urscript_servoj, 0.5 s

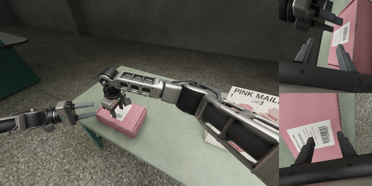R joints 72 -8 -80 70 -112 95 12, 419 112 124, 0 0 -100, -90 44 0, 50. L joints 66 79 -105 102 12 45 -35, 402 225 163, 35 -92 -16, -18 9 -98, 50. Torso joints 452. Base. Head 0 43. Camera 123 0 531, 73 0 -68, 0 -100 0
servoj([1.2480, -0.1363, -1.4018, 1.2239, -1.9482, 1.6529, 0.2055]) # right
rq_move(139) # right
servoj([1.1596, 1.3756, -1.8392, 1.7829, 0.2087, 0.7931, -0.6179]) # left
rq_move(139) # left
set_torso([0.452])
set_base([0.000, 0.000, 0.0000])
set_head([0.0003, 0.7512])

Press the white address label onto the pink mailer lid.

servoj([1.2942, 0.1340, -1.3919, 1.7054, -1.8283, 1.7427, 0.4130]) # right
servoj([1.1622, 1.3774, -1.8391, 1.7840, 0.2069, 0.7931, -0.6143]) # left
rq_move(137) # left
set_torso([0.451])
set_base([0.000, 0.000, -0.0005])
set_head([0.0013, 0.7492])
